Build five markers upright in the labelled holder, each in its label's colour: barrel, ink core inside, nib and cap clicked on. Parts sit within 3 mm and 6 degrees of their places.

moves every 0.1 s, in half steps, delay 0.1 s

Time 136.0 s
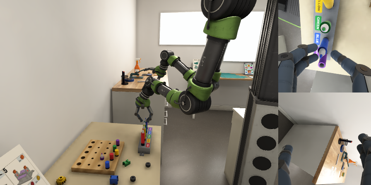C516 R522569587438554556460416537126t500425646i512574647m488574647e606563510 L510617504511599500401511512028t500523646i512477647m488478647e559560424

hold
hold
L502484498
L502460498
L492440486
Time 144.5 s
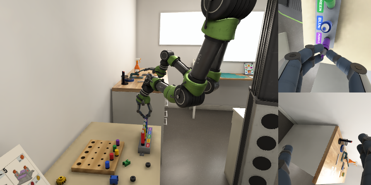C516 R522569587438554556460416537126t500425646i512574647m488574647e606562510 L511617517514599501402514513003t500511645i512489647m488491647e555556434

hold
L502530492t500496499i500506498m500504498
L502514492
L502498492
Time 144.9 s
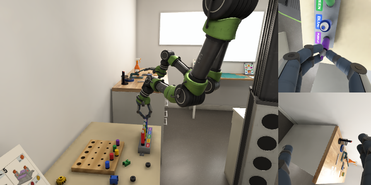C516 R522568587438554556460416537126t500425646i512574647m488574647e606562510 L511618517514599502402513513003t500510644i512488647m488490647e555556435

L504496494
L504496496i500507498
hold
hold
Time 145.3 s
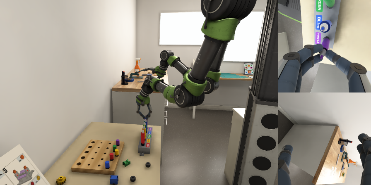C516 R521569588438555556460416537126t500425646i512574647m488574647e606563510 L511617517514599501402514513003t500510645i512489647m488490647e555557434

hold
Lt500497499i500506498m500504499
hold
hold
L500500496
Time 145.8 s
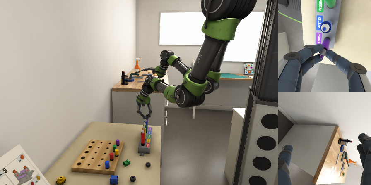C516 R522569587438554556460416537126t500425646i512574647m488574647e606563510 L512617516514599501402514513003t500510645i512489647m488490647e555556434

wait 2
Lt500499500i500504499m500502499
Lt500506500i500496499m500494499
Lt500514500i500488499m500486499
Lt500516500i500485499m500484500
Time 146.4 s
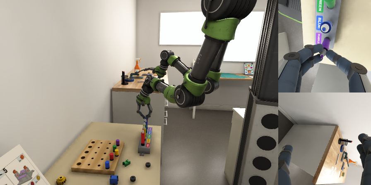C516 R522569587438554556460416537126t500425646i512574647m488574647e606563510 L512617516514599501402514513007t500513645i512488647m488488646e555556434

L500498498t500513500i500487500m500487500
Lt500506500i500493500
hold
Lm500499500
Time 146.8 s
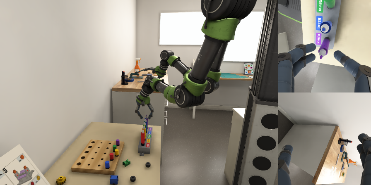C516 R522569587438554556460416537126t500425646i512574647m488574647e606563510 L511617516514599501402514513036t500527645i512474647m488473646e555556434

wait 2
L502484496
L502458496
L492440480
L475436452
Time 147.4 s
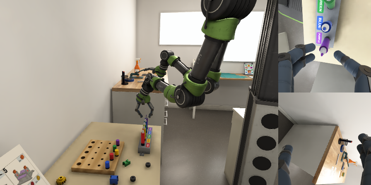C516 R522569588438554556460416537126t500425646i512574647m488574647e606563510 L511614516514599501402514513036t500527645i512474647m488473646e555557434

L453450417
L437468393
L429484377500500502500
L427492373500500504500
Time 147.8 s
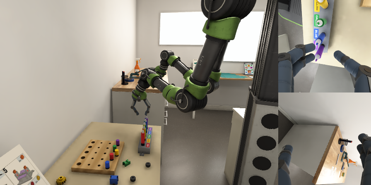C516 R522569587438554556460416537126t500425646i512574647m488574647e606563510 L502606501514599501402514513036t500527645i512474647m488473646e556560424

L427496371498498506500
L427498371
L425500371498498506500
L425502371
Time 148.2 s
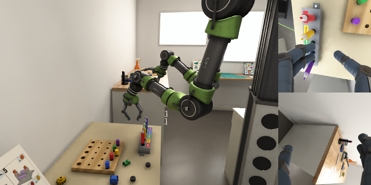C516 R522569587438554556460416537126t500425646i512574647m488574647e606563510 L491606482512599501401512512036t500527645i512474647m488473646e557562416

L427510371498500506500
L427516371498500506500
L429528373498500506500
L431540377498498506500
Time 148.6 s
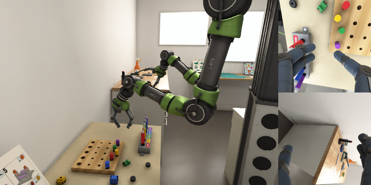C516 R521569587438554556460416537126t500425646i512574647m488574647e606563510 L479607462509600500401509512036t500527645i512474647m488473646e560563409

L437560389
L445580405498498506500
L461590430
L476586456
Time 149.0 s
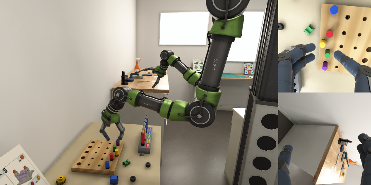C516 R521569587438554556460416537126t500425646i512574647m488574647e606563510 L468618444507600500401507511036t500527645i512474647m488473646e560563406

L490564476
L496536490
hold
hold
